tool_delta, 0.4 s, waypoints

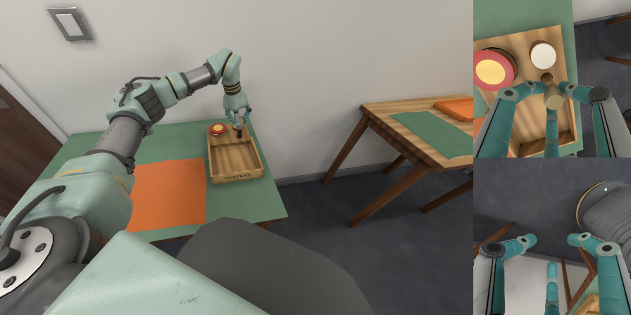R 516 305 38, 0 100 0, -100 0 10, 54, tips 0 -35 146, 30 17 147, -30 17 147. L 12 419 586, 17 98 9, 85 -19 49, 24, tips 0 20 145, 16 -10 146, -18 -11 146. Base. Head 25 47. Camera 520, 0 73 68, 100 0 0

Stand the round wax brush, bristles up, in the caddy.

R500500500500500500499t500499500i500500500m500499500 L499501501500500500530t500519501i517490501m484491501 B500500500
